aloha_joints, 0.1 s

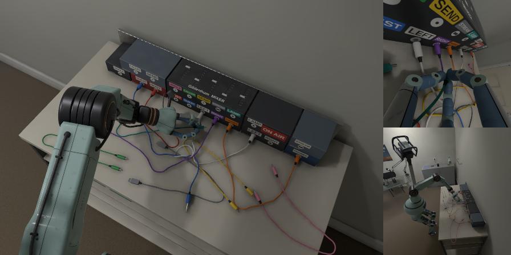R joints -20 58 85 91 -66 28, 602 -2 58, 46 -78 -42, -63 -62 46, 6, tips 0 -11 145, 10 4 145, -9 7 145. Torso joints 234. Base. Camera 63 -262 1046, 46 24 -86, 48 -88 2
[-0.343, 1.007, 1.485, 1.592, -1.149, 0.495, 0.04, 0.000, -0.011, 0.145, 0.010, 0.004, 0.145, -0.009, 0.007, 0.145, 0.234, 0.000, 0.000, 0.000]

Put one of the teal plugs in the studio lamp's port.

[-0.265, 0.955, 1.679, 1.364, -1.135, 0.661, 0.03, 0.000, 0.005, 0.136, -0.010, -0.006, 0.130, 0.010, -0.006, 0.131, 0.234, 0.000, 0.000, 0.000]
